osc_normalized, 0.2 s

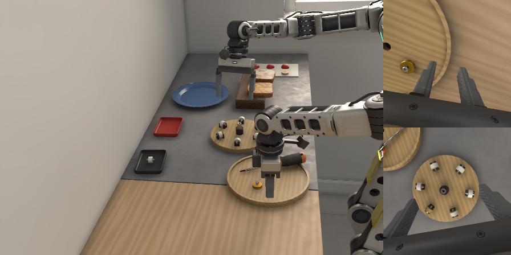R 545 27 1020, 4 34 -94, 99 -12 0, 100. L 392 381 925, 0 0 -100, -14 99 0, 36. Base. Camera 299 1350 1686, 25 -83 -50, -97 -25 -7

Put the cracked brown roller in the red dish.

[-0.001, -0.002, -0.001, 0.000, 0.000, 0.000, -0.81, 0.000, 0.000, 0.161, 0.000, 0.000, 0.000, 0.35, 0.000, 0.000, 0.000]
